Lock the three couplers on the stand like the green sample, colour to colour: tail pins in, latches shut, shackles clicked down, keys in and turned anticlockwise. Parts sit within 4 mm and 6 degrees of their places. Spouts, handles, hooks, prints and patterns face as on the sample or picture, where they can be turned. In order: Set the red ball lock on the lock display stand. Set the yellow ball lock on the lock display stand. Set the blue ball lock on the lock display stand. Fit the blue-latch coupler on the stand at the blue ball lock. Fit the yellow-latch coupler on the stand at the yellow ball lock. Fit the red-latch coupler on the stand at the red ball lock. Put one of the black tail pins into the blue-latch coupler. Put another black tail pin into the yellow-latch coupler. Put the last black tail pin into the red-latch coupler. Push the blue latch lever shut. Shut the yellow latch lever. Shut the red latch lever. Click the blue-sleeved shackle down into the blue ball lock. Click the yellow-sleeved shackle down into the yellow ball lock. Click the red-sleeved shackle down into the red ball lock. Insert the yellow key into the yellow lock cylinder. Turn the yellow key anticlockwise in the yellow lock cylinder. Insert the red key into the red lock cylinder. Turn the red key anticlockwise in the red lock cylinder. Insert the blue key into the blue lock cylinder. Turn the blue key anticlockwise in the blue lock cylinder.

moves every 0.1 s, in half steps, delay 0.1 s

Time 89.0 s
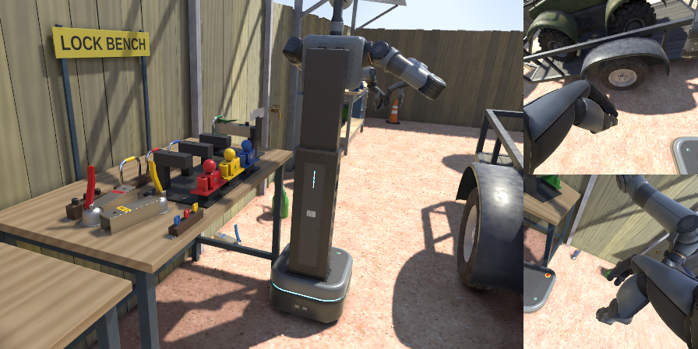C519 R691572781500600500427499568058t517509624i527584625m506585625r484584621e696538680 L685587831480596479402479497000t517456623i524445625m506448625r487449621e583537823

B469500500
B457500500
B448500500
B441500500
B438500500
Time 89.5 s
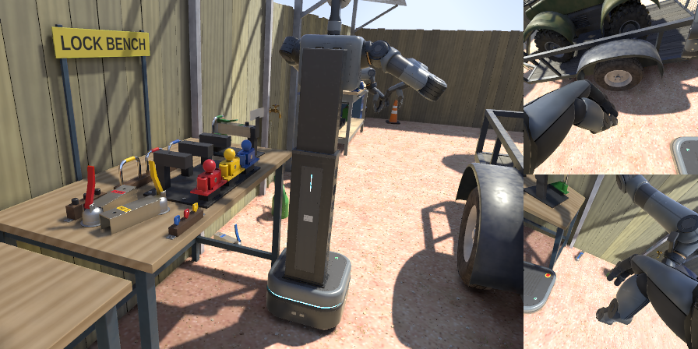C519 R682572757500600500427499568058t517509624i527584625m506585625r484584621e687538658 L676587808480596479402479497000t517456623i524445625m506448625r487449621e574537800

B438500501
B441500501
B448500501
B457500500
B468500500
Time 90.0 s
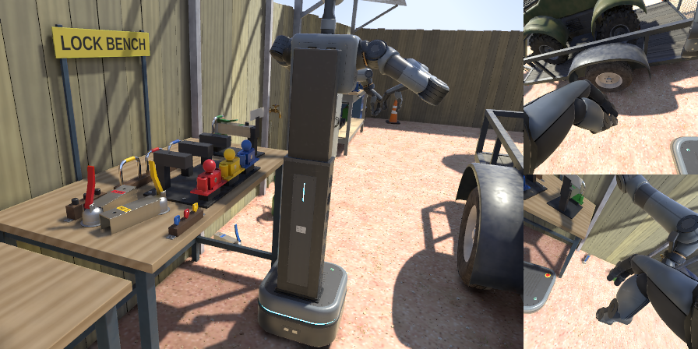C519 R671572731500600501427499568058t517509624i527584625m506585625r484584621e675538630 L665586782480596480402479497000t517456623i524445625m506448625r487449621e563537772

B481500500
B493500498
B500500486
B501500468
R502500500 L504500499 B500500450
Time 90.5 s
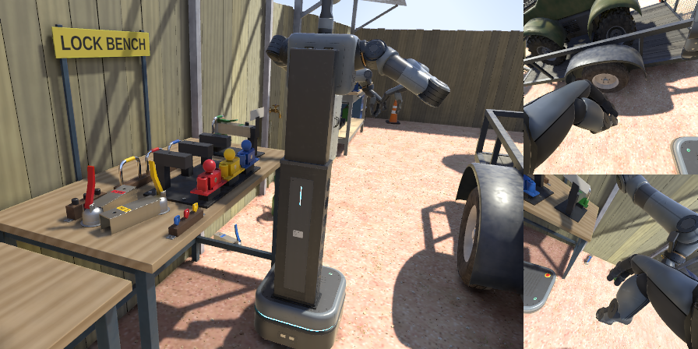C519 R670572724500600500428500570058t517509624i527584625m506585625r484584621e672538621 L665587774480596480402479499000t517456623i524445625m506448625r487449621e564537768

R502498489 B500500443
B500500447
B500500461
B500500481
R496500511 B502500497
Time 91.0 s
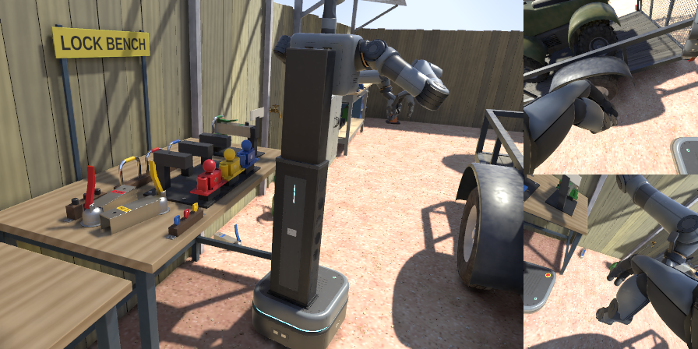C519 R678572702500600501442499581058t517509624i527584625m506585625r484584621e661538605 L682586753476596484404479517000t517456623i524445625m506448625r487449621e580537767

L494502510 B508500503
B515500503
B522500501
B529500500
B536500499
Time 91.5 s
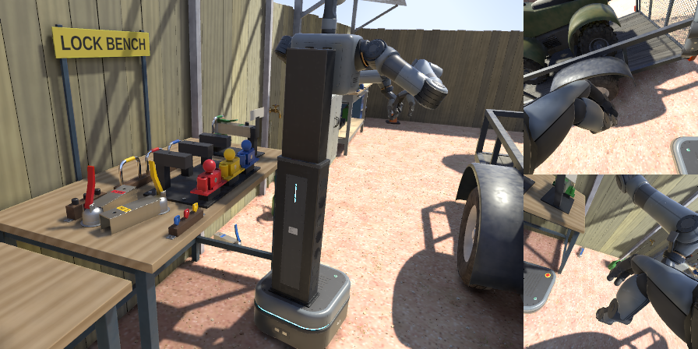C519 R681572710500600501441499581058t517509624i527584625m506585625r484584621e667538613 L684586761477596484404479516000t517456623i524445625m506448625r487449621e584537775

B541500499
B547500500
B552500500
B557500500
B560500500
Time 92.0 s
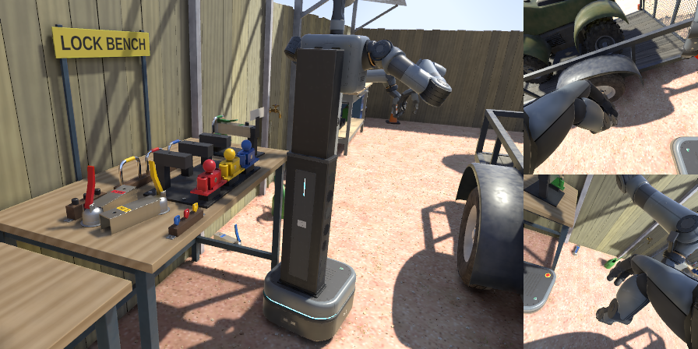C519 R696572734500600501441499581058t517509624i527584625m506585625r484584621e681538635 L700587785477596484404479516000t517456623i524445625m506448625r487449621e599537797

B565500500
B568500500
B570500500
B571500500
B571500501
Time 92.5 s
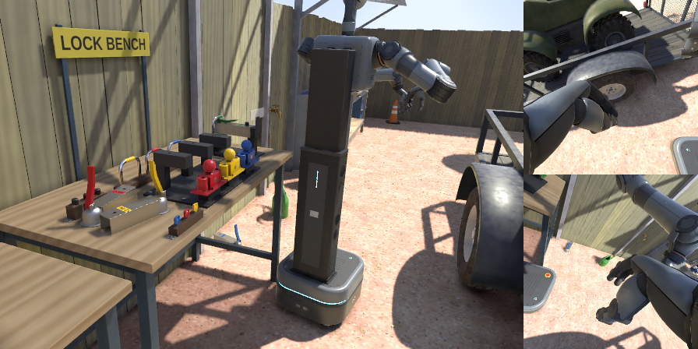C519 R715572762500600501441499581058t517509624i527584625m506585625r484584621e702538666 L718587813477596484404479516000t517456623i524445625m506448625r487449621e619537828

B572500501
B572500500
B569500500
B567500500
B565500500
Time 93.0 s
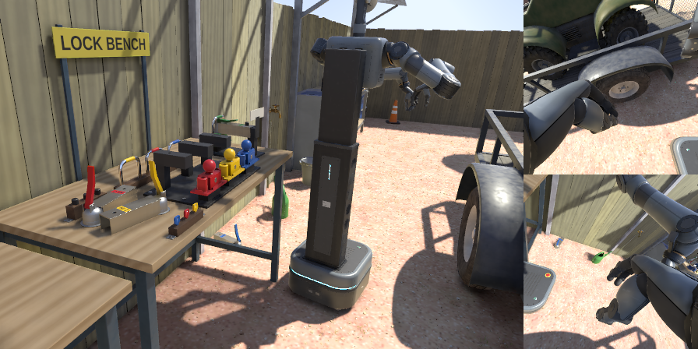C519 R736572795500600500441499581058t517509624i527584625m506585625r484584621e723538699 L740587845476596484404479516000t517456623i524445625m506448625r487449621e640537860

B561500500
B557500500
B553500500
B547500500
B541500501
